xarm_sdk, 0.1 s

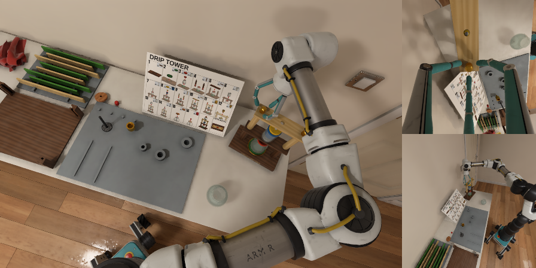R 113 -825 327, 3 3 -100, 31 95 4, 43, tips 0 -28 200, 24 14 199, -24 14 199. Base. Camera 44 -343 1001, 20 -33 -92, -69 -72 10
arm.set_servo_cartesian([112.8, -824.9, 326.5, 177.8, 0.9, 162.1])
arm.set_gripper_position(210)
arm.move_thumb(0.0, -28.0, 199.6)
arm.move_index(24.4, 13.8, 199.3)
arm.move_middle(-24.4, 13.8, 199.4)
base.move(0.0, 0.0, 0.0)

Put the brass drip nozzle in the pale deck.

arm.set_servo_cartesian([125.3, -812.9, 372.2, 177.7, 0.9, 162.8])
arm.move_thumb(0.0, -27.7, 199.6)
arm.move_index(24.2, 13.8, 199.2)
arm.move_middle(-24.5, 14.0, 199.3)
base.move(-0.1, -0.1, 0.0)
